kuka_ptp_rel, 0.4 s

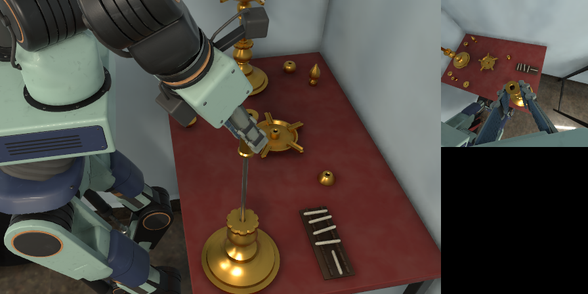R joints 57 3 -7 129 37 58 -118, 299 -232 1058, 44 26 -86, 51 -86 0, 24. Torso joints 374. Base. Camera 193 -650 1466, 12 69 -71, 99 -17 0

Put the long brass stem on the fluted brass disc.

PTP_REL {A1 1.24, A2 11.76, A3 1.06, A4 5.08, A5 11.04, A6 -12.01, A7 -15.71}
GRIP(9.1)
